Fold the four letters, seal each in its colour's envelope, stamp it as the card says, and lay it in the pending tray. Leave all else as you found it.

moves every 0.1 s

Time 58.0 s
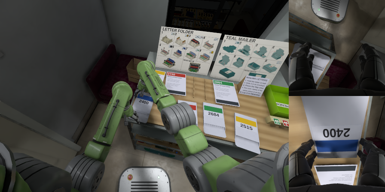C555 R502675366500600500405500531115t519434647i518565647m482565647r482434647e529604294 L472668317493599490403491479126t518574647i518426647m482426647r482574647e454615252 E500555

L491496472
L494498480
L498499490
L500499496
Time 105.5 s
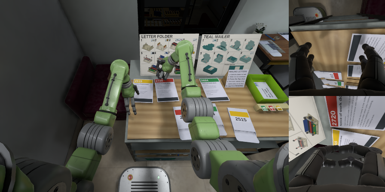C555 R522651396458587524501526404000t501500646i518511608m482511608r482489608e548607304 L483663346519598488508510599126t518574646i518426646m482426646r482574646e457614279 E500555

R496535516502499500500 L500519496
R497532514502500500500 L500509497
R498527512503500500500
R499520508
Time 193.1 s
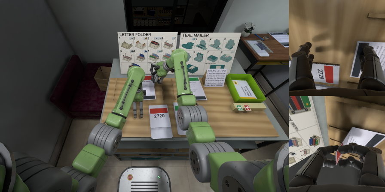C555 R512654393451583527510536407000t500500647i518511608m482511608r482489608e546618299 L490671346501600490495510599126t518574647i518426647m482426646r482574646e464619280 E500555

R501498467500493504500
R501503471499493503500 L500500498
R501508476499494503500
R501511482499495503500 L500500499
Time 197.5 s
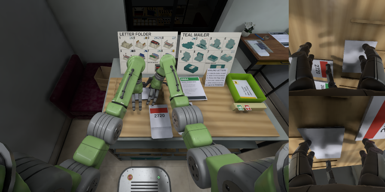C555 R507668366464592486510489401126t518426646i518574646m482574647r482426646e541615298 L488662354498600491494509599126t518574646i518426647m482426646r482574647e466609288 E500555

R500512495 L499500544505500513500
R500515494 L500504539505500511500
R500517494 L500504529504501508500
R499517494t502502502 L499503515503501505500
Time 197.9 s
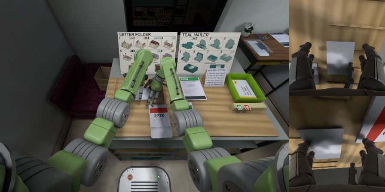C555 R507670366463593491509494401126t516424645i518574646m482574647r482426646e540618296 L487662372481598497494502600126t518574646i518426647m482426646r482574647e472605302 E500555

R499516495494499500500t503503502 L499502506
R499511498t504505503
R499506500t504508503
R499501502t504509504
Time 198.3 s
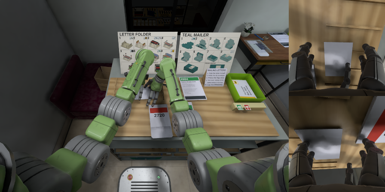C555 R507670366463593491510494401126t517421645i518574646m482574647r482426646e541618296 L487662373479598498495501600126t518574646i518426647m482426646r482574647e473605303 E500555

R500497503t504510503
R500494501t503509503
R500492500
R500493498 L500498498
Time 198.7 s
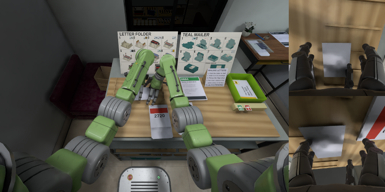C555 R507667366464592487510490401126t520430648i518574646m482574647r482426646e540615297 L487662372479598498495501600126t518574646i518426647m482426646r482574647e473605300 E500555

Rt500501500
Rt498496499
Rt498495498
hold
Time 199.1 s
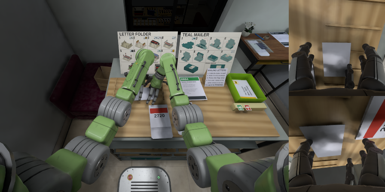C555 R507667366463592486510489401126t519428647i518574646m482574647r482426646e540614299 L487662372479598498495500600126t518574646i518426647m482426646r482574647e473605301 E500555

hold
R505499495
R511500492
R513501491500499500500
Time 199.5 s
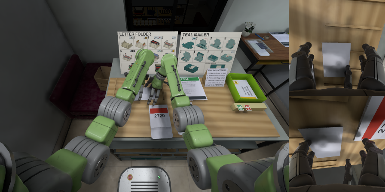C555 R509667365463592485510488401126t519426646i518574646m482574647r482426646e542614297 L487662372479598498495501600126t518574646i518426647m482426646r482574647e473605301 E500555

R511502493
R507504495
R503506498
R501504499
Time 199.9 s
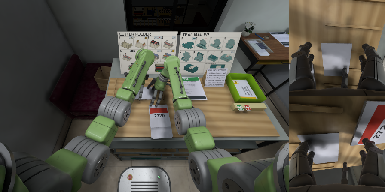C555 R512669363463592485511488401126t519426646i518574646m482574647r482426646e543616296 L487662372479598498495501600126t518574646i518426647m482426646r482574647e473605301 E500555

R500501499
hold
hold
Rt500500501
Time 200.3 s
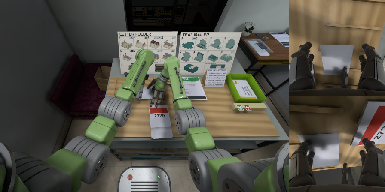C555 R512669363463592485511489401126t519426646i518574646m482574647r482426646e543616295 L487662372479598498495500600126t518574646i518426647m482426646r482574647e473605301 E500555

hold
hold
hold
L504503499t500494500i500505500m500505500r500495500
L508506500499499502500
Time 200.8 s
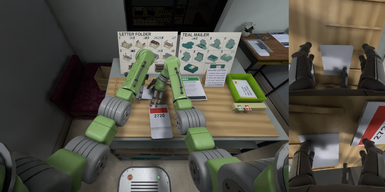C555 R512669363464592486511489401126t518426647i518574646m482574647r482426646e543616295 L487663373479598498495500600126t518573646i518427647m482427647r482572647e473605301 E500555

L508508500t500495500m500505500r500495500
L506508500499499502500t500496500i500504500m500504500r500496500
L502509498t500499501i500503501m500503501r500497501
Rt500500499 L500508499t500496502i500508502m500509502r500492502
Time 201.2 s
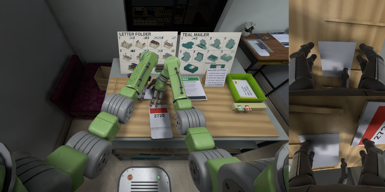C555 R512669363464592486511489401126t518426647i518574646m482574647r482426646e543616295 L490666373476597496493502600117t518566647i518433647m482433647r482566647e475604303 E500555

L497508498t500501500i500499500m500499500r500501500
L497507499t500498501i500504501m500504501r500496501
Rt500501500 L498505498t500501499i500498499m500497499r500503499
Lt500499500i500501500m500502500r500498500
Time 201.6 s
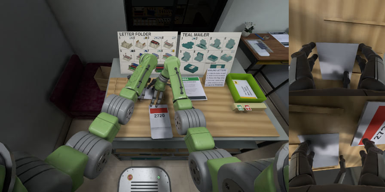C555 R512669363464592486511489401126t518425646i518574646m482574647r482426646e543616295 L489669373476597496493502600113t518565648i518436648m482437648r482563648e475605303 E500555

Lt500494501i500507501m500508501r500493501
Lt500499499i500498499m500499499r500501499
Rt500502501 Lt500499499i500498499m500498499r500502499
Lt500498498i500499498m500500498r500500498
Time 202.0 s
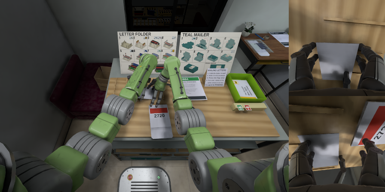C555 R512669363464592486511489401126t518425646i518574646m482574647r482426646e543616295 L489669373476597496493502600110t518563647i518437648m482438647r482562648e475605303 E500555

Lt500496500
Lt500495500i500503499m500504499r500497499
Lt500496500i500504500m500505500r500495500
Rt501502501 Lt500501500i500505500m500506500r500494500
Lt500503500i500505500m500501500r500494500
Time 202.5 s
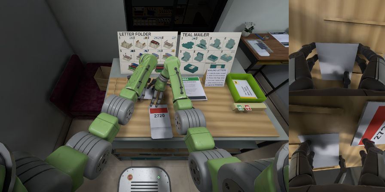C555 R512669363464592486511489401126t518426646i518574646m482574647r482426646e543616295 L489670372476597496493502600102t518558646i518440647m482441646r482558646e475605303 E500555

Lt500501500i500501500m500502500r500499500
Lt500496501i500506501m500508501r500493501
Rt500502501 Lt500491501i500511502m500514502r500487502
hold
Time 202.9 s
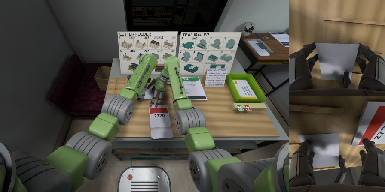C555 R512669363464592486511489401126t519426647i518574646m482574647r482426646e543616295 L489670372476597496493502600099t518558647i518443647m482443646r482557646e475605303 E500555

Li500510501
Lm500512501
Lr500488501
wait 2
R500494495
R501487491
R506480486499501500500t500500501
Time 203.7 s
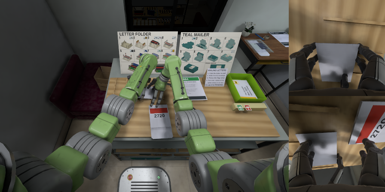C555 R513666361464592485511489401126t519428647i518574646m482574647r482426646e543616294 L489670372476597496493502600098t518558647i518443647m482444647r482556647e475605303 E500555

R514479480499503500500t500499499 L499498498
R525482472498505499500 L499492497
R535488466496507499500t500499499 L500485496
R541490463495509499500 L499479495500499500500
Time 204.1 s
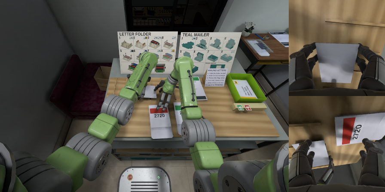C555 R522660352463592486504487401126t519427646i518574646m482574647r482426646e547615284 L489667372476597496493502600098t518558647i518443647m482444647r482556647e475604302 E500555

R540491464495511498500 L498479491500497500500
R526493474495516496500 L494487482501493499500
R509497486495522495500 L491496471501488498500
R491499499495525494500 L487502460501483497500
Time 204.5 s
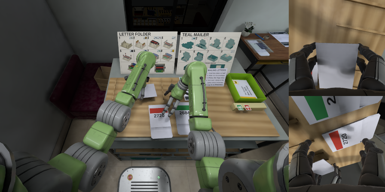C555 R533657342465593490476480405126t519426646i518574646m482574647r482426646e550614273 L487661364478598495481501598096t518557647i518444647m482448647r482552647e472605297 E500555

R479501508495526494500 L485504453502479497500
R475502513496527494500 L483505450502477497500t500494501i500509501m500504501r500495501
R475502513497527493500 L484505448501476497500
R475501513497527493500 L484504448501477497500
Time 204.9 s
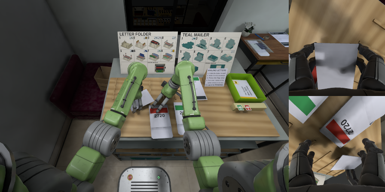C555 R523658347471596496440479423126t519426646i518574646m482574647r482426646e547614273 L481663343485599493451499587096t518557647i518445647m482448647r482552647e464610278 E500555

R475501513497527494500e488488506 L485504448501477497500e480510454
R475502513497527494500 L485505448501477497500e481514454
R475502513498527494500e493493506 L484506448500476497500e481517453
R475503513498527494500 L484506448500477497500
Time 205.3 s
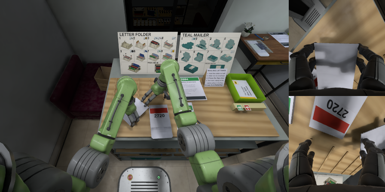C555 R513660353480598502414483453126t519426646i518574646m482574647r482426646e542610277 L475665322492599492425499566096t518557647i518445647m482448647r482552647e456615258 E500555

R475501514497527494500 L485505450501478497500
R475501514497527493500 L487504454501479497500
R475502513497527494500 L488504460500482497500
R475502513497527494500 L492503471500487498500
